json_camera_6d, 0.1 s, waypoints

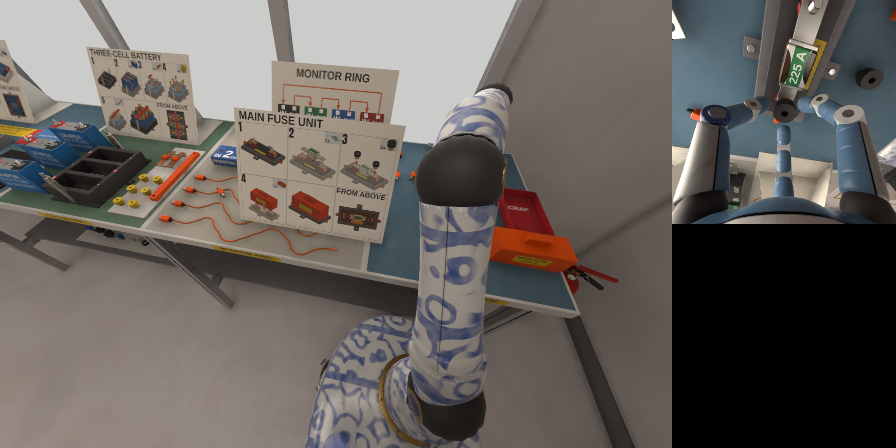R 319 -92 673, 1 62 79, -46 70 -54, 38, tips 0 -27 147, 23 13 146, -23 13 146. Base. Camera 542, 0 -61 -79
{"arm": {"position": [0.319, -0.092, 0.673], "rotation": [0.889, 0.356, -0.288, -0.458, 0.703, -0.544], "gripper": 0.038, "thumb": [0.000, -0.027, 0.147], "index": [0.023, 0.013, 0.146], "middle": [-0.023, 0.013, 0.146]}, "base": [0.000, 0.000, 0.000]}

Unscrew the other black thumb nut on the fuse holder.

{"arm": {"position": [0.319, -0.092, 0.672], "rotation": [0.892, 0.350, -0.286, -0.452, 0.706, -0.546], "gripper": 0.032, "thumb": [0.000, -0.021, 0.146], "index": [0.019, 0.011, 0.146], "middle": [-0.019, 0.011, 0.146]}, "base": [0.000, 0.000, 0.000]}
